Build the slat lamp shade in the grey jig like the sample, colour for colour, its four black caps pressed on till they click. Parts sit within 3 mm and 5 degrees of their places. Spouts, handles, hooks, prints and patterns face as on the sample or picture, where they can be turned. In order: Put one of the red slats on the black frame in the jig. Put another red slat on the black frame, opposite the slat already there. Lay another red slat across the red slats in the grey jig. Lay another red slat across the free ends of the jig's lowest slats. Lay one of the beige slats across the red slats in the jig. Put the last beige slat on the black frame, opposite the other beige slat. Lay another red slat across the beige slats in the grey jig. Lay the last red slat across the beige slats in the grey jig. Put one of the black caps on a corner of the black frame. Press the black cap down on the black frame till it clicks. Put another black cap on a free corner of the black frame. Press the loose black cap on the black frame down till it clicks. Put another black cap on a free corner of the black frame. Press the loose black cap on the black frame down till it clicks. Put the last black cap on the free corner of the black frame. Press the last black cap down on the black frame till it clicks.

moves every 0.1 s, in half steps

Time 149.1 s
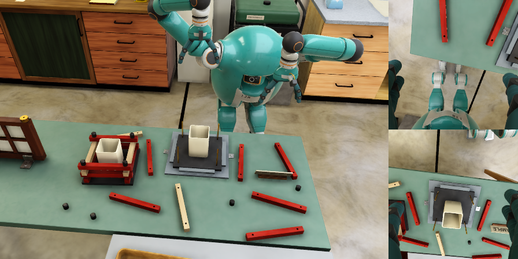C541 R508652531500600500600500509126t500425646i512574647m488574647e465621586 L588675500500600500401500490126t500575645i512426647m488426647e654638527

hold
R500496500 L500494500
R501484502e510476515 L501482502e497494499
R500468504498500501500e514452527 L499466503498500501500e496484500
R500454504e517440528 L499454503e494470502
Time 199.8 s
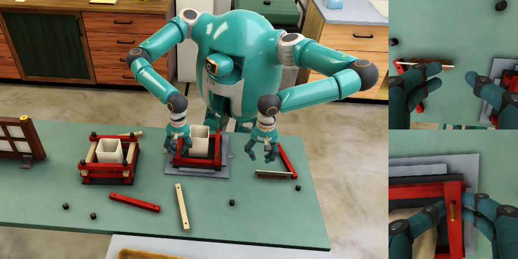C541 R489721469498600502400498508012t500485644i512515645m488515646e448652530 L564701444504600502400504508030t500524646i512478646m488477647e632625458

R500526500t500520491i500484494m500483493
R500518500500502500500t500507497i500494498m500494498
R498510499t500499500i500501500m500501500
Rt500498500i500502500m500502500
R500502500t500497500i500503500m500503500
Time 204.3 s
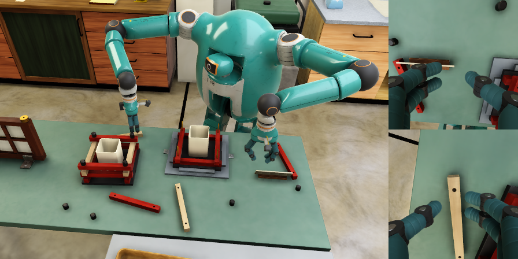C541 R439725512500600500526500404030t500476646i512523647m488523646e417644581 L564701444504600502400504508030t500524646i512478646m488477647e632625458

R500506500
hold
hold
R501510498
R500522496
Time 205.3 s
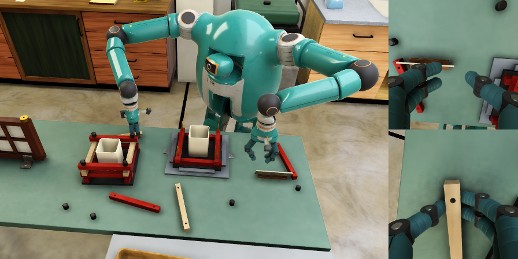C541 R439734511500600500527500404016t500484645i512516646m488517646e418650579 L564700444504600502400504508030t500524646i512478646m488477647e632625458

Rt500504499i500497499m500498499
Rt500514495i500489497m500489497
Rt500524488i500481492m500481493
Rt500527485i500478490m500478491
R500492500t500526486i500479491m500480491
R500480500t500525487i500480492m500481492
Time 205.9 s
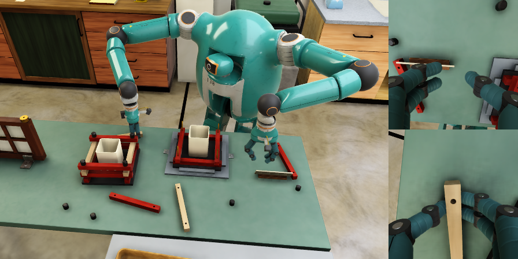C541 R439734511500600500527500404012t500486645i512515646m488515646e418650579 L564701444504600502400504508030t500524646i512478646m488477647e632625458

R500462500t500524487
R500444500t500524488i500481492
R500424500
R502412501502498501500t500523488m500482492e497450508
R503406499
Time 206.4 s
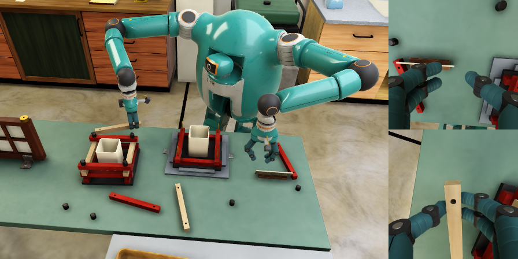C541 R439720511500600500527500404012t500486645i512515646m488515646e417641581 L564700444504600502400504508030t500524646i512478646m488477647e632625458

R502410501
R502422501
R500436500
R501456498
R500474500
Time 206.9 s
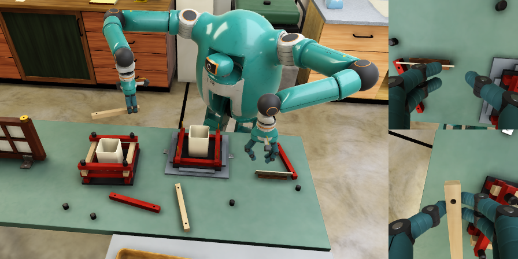C541 R439698511500600501528501404012t500486645i512515646m488515646e417633582 L564701444504600502400504508030t500524646i512478646m488477647e632625458

R498488499
hold
R500500500
hold
hold
B500498504
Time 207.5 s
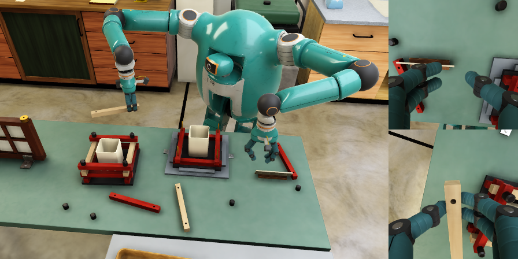C541 R439697511500600501528501404012t500486645i512515646m488515646e417632582 L564701444504600502400504508030t500524646i512478646m488477647e632625458

B500494511
B499490518
B499486525
B500482533
B500479540
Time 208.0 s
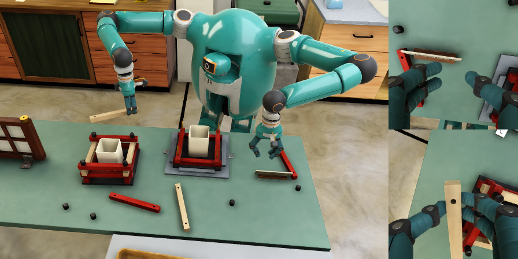C541 R439696505500600501537501407012t500486645i512515646m488515646e411632575 L569700450504600502400504498030t500524646i512478646m488477647e635625468

B500476545
B500473551
B500470556
B499467560
B500465564
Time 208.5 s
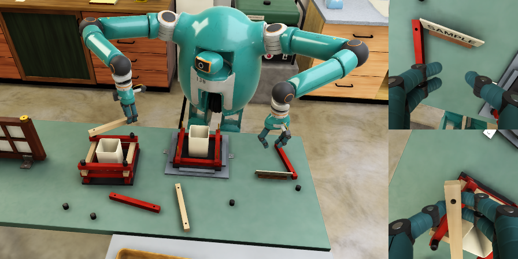C541 R440697490499600501555501417012t500486645i512515646m488515646e399632555 L579701464504600503403504478030t500524646i512478646m488477647e640625494

B500464567
B500463570
B501462572
B501462571
B500462570
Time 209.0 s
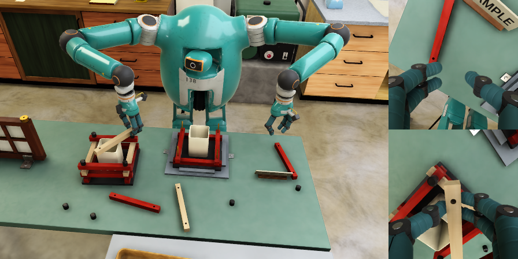C541 R446697473499600501575501434012t500486645i512515646m488515646e389632524 L586701484503600504412504453030t500524646i512478646m488477647e638625529

B500463570
B500464568
B500465565
B500467561
B500469558
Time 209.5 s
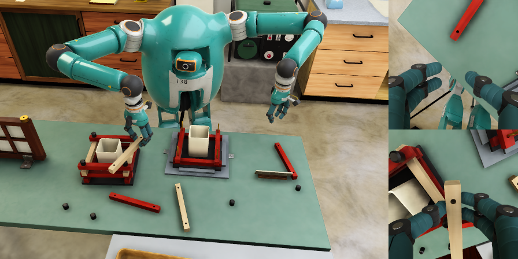C541 R455697459499600500589501455012t500486645i512515646m488515646e388632494 L589701504502600504426504432030t500524646i512478646m488477647e627625561

B500471553
B500474547
B500478541
Rt500522489 B500482534
B500486528
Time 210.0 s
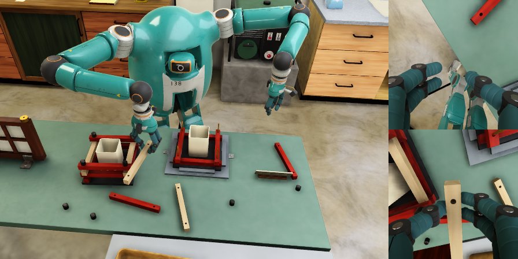C541 R462697451499600500595501469012t500486645i512515646m488515646e391632473 L588700516501600504437504422030t500524646i512478646m488477647e615625580

B499489521
B499493513
B500497505
hold
hold
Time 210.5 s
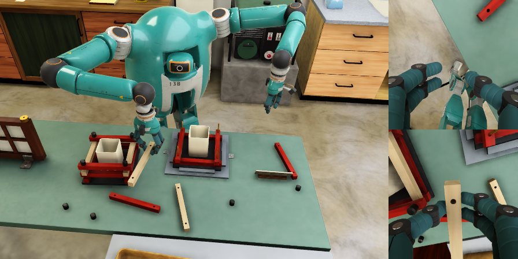C541 R465697449499600500596501473012t500486645i512515646m488515646e393632468 L587700519501600504441504420030t500524646i512478646m488477647e612625585

hold
hold
R504500504500504500500
R514500510500508500500
R526500520500516500500
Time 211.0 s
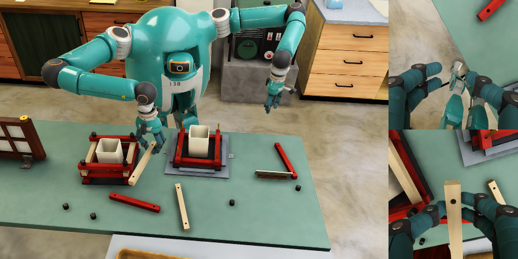C541 R467697451499600500595501468012t500486645i512515646m488515646e394632468 L587701519501600505441504420030t500524646i512478646m488477647e612625585

R536502528500524500500
R546502536498530500500
R552502540498534500500
R556502542500536500500
R556502542500536500500
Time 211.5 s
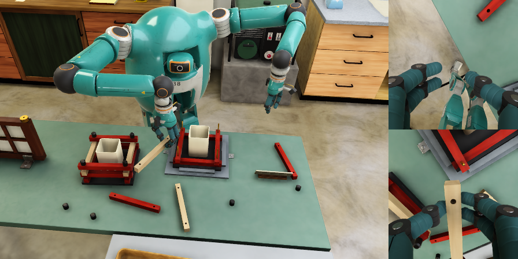C541 R480697461499600500581500441012t500486645i512515646m488515646e404634464 L587701519501600505441504420030t500524646i512478646m488477647e612625585

R558502542500536500500
R556502542500536500500
R556502542500538500500
R556502542498538498500e560498492
R556502542498536498500
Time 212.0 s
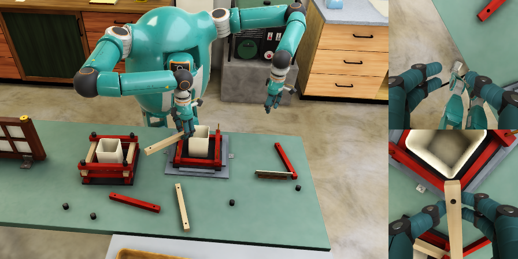C541 R496698473500600499556499417012t500486645i512515646m488515646e420636461 L587701519501600505441504420030t500524646i512478646m488477647e612625585

R554500542500536500500
R556502542500538500500
R556502542500538500500
R556502542498536500500
R556502542498536500500
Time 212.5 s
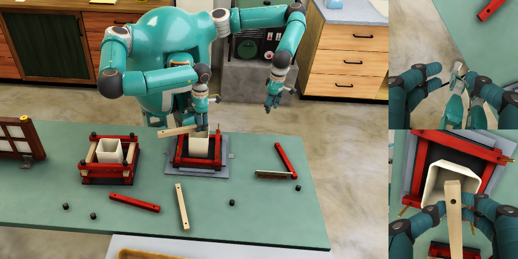C541 R509698484500600499528499404012t500486645i512515646m488515646e438637461 L587701519501600505441504420030t500524646i512478646m488477647e612625585

R556502542500538500500
R556502542500536500500
R550500538498532500500
R542500532498528500500
R528500522500520500500
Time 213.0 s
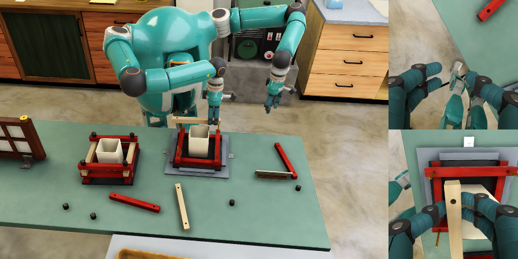C541 R523699494499600498497498400012t500486645i512515646m488515646e455638465 L587701519501600505441504420030t500524646i512478646m488477647e612625585

R516500512500510500500
R508500506500504498500
hold
R498500500500500500500
hold
R500500500
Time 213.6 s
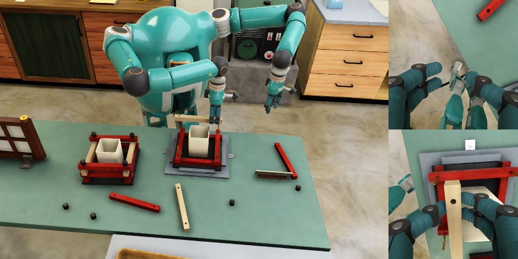C541 R525699496499600498492498400012t500486645i512515646m488515646e457638466 L587701519501600505441504420030t500524646i512478646m488477647e612625585

hold
R502502504
R504504512
R508510522502500502500
R512516532
R510522530
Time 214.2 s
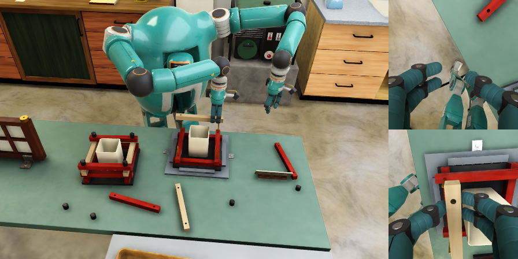C541 R527701500499600499492499400012t500486645i512515646m488515646e460639468 L587701519501600505441504420030t500524646i512478646m488477647e612625585

R506526520
R502524508
R500520502
R500516500
R500514500
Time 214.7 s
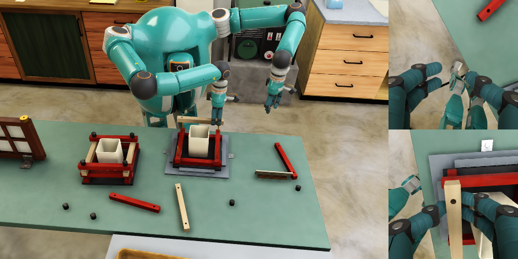C541 R528707503499600499492499400012t500486645i512515646m488515646e462643469 L587701519501600505441504420030t500524646i512478646m488477647e612625585

R500512500
R500510500
R500508500
Re500494500
hold
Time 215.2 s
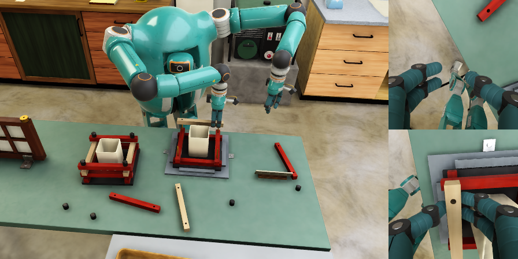C541 R528709503499600499492499400012t500486645i512515646m488515646e462644469 L587701519501600505441504420030t500524646i512478646m488477647e612625585

hold
hold
R500508498
R500518498
R500532500500502500500
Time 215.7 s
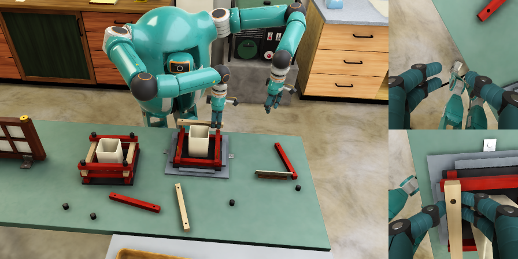C541 R528711503499600499492499400012t500486645i512515646m488515646e462645469 L587701519501600505441504420030t500524646i512478646m488477647e612625585

R500538500
R500534498
R500526498t500516493i500485494m500486494
R500518500t500506498i500495498m500495498
R500510500t500499500i500501500m500501500
